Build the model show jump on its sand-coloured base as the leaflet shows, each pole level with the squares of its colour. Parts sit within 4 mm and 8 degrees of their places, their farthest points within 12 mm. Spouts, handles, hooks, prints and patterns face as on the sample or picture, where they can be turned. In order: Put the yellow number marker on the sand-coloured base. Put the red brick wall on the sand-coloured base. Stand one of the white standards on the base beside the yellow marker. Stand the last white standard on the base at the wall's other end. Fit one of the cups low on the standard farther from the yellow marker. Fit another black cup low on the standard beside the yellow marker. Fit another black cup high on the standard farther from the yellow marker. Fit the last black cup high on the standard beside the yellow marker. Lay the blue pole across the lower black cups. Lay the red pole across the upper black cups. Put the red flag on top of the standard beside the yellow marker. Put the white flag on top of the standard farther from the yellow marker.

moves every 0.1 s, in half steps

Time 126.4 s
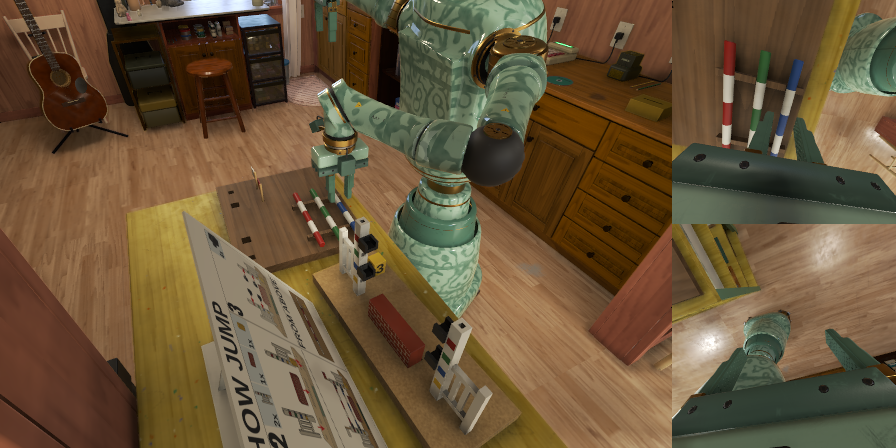C540 R496569542499600500467500594110e496542609 L506627424500600501592500539029e563571378

L500538500
L500528500
L500514500
L503504501501500502500
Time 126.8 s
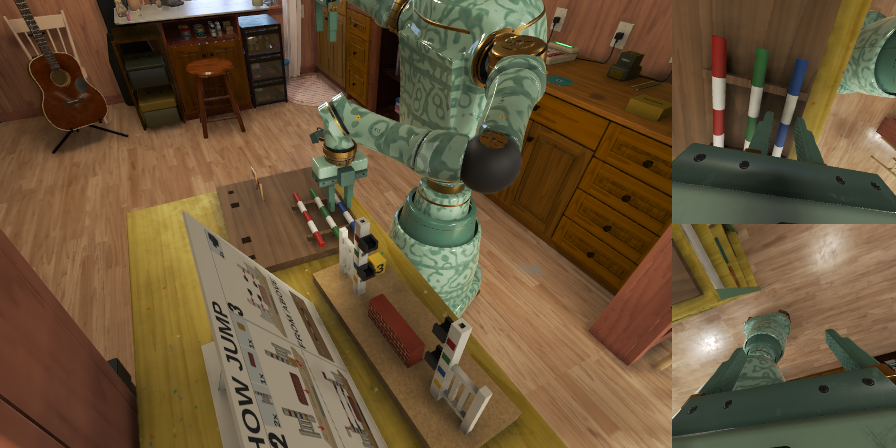C540 R497569542499600500467500594110e496542609 L506632424500600501592500539029e564575379

hold
L500498500500500500471
hold
hold
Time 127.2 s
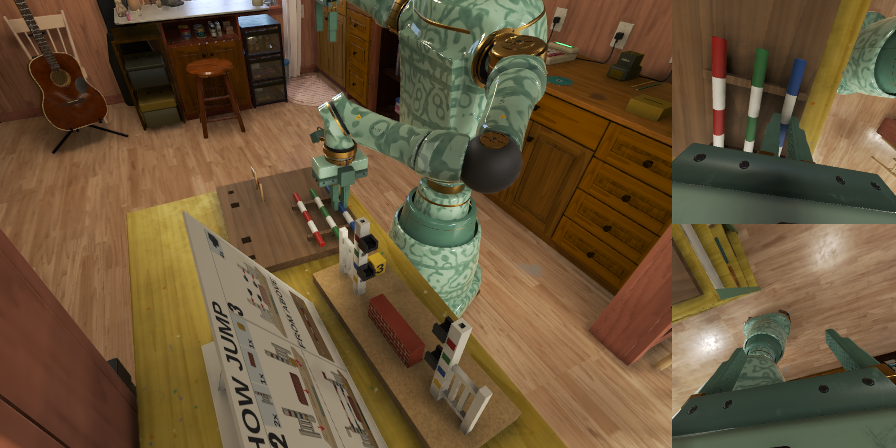C540 R497569542499600500467500594110e496542609 L506632424499600501592500539011e564575379

hold
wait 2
L502484499
L504470498
L517470495
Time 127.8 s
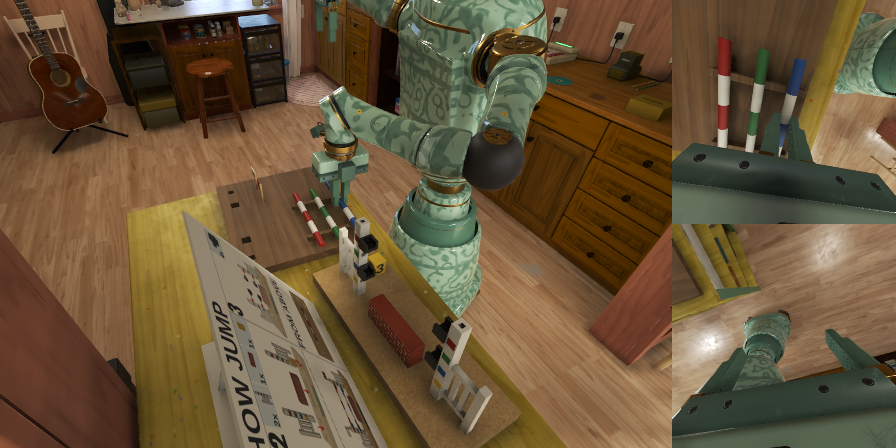C540 R497569542499600500467500594110e496542609 L506628423499600501592500539011e564573378

L533478486
L556486472500498500500
L572488459500496500500
L579486445
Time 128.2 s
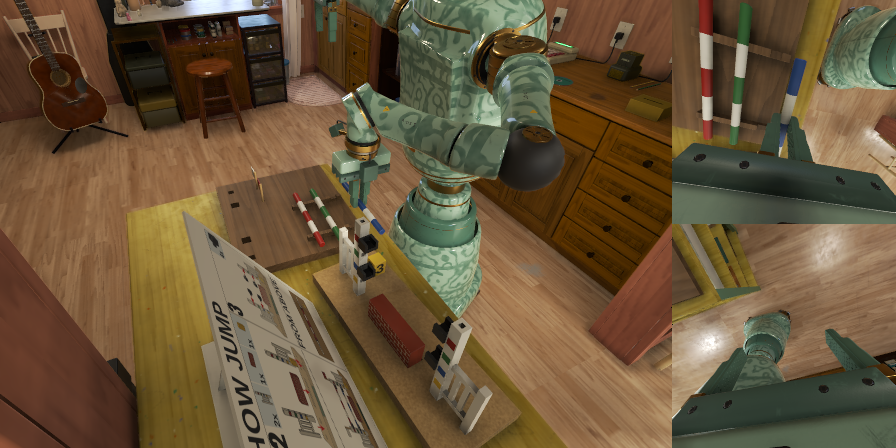C540 R497569542499600500467500594110e496542609 L518625417498600501591501541011e575570374

L575478432499496498500
L566472420499496498500
L557466413499496498500
L548462408499494498500
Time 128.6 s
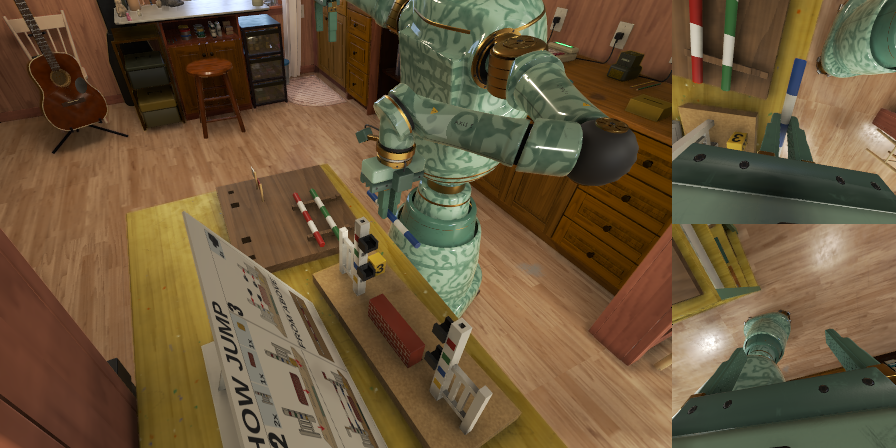C540 R497569542499600500467500594110e496542609 L531619400499600501590501543011e597566371

L541460407
L533460404498496501500
L526462402498494501500
L519464399
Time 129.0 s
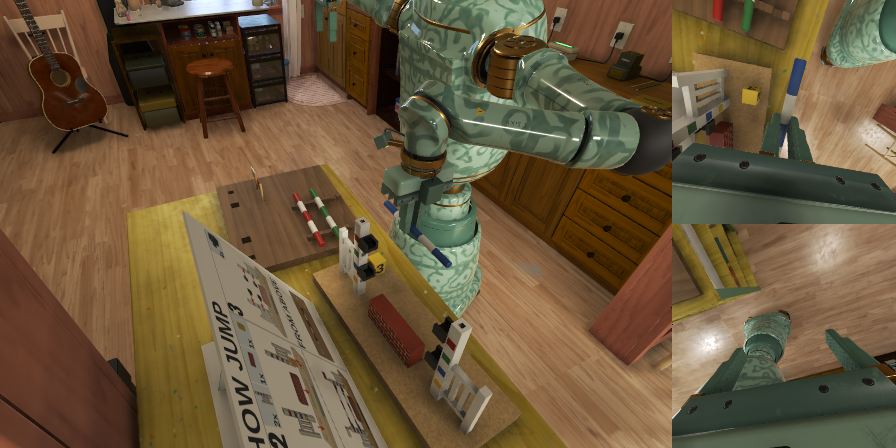C540 R497569542499600500467500594110e496542609 L537612382498600501589501546011e610562372

L510466398499496498500
L497472395497494499500
L487480397
L479490403498496501500
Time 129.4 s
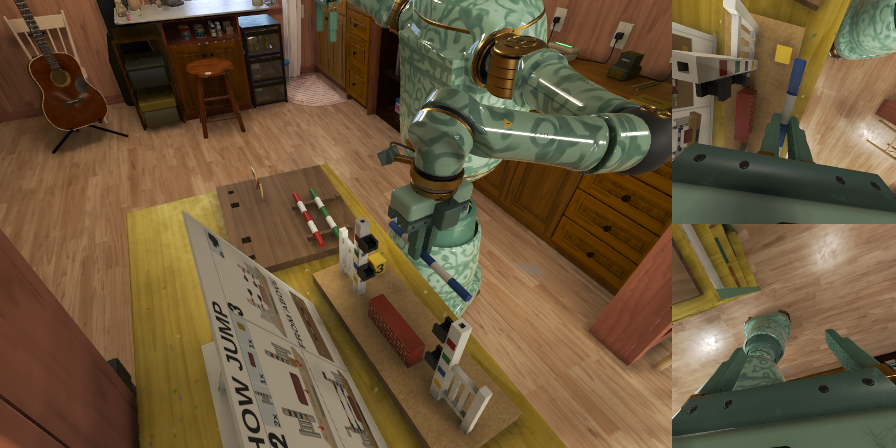C540 R497569542499600500467500594110e496542609 L537606358499600501587500549011e609562372

L476502417
L478516442
L484522468
L493516488
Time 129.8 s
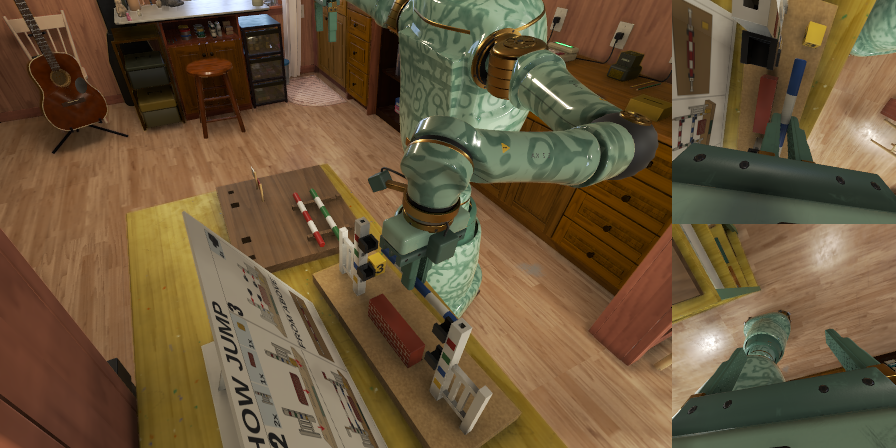C540 R497569542499600500467500594110e496542609 L533609347499600501587501550011e602564371

hold
hold
hold
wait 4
L484498492
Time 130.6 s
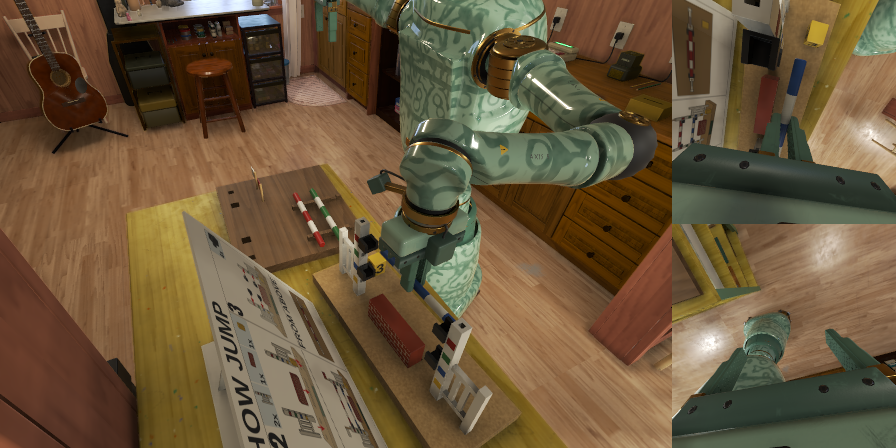C540 R497569542499600500467500594110e496542609 L533609347499600500587501550011e602564371

L467500483502500499500
L462508481
L468516485
L483520490
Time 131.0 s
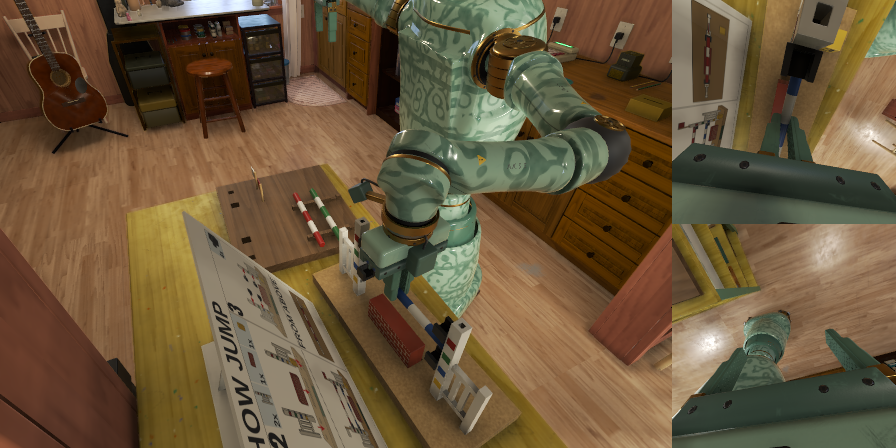C540 R496569542499600500467500594110e496542609 L526611343499600501587500550011e593565371

L494520496500500500500
L500518500
L501516502
L503510501
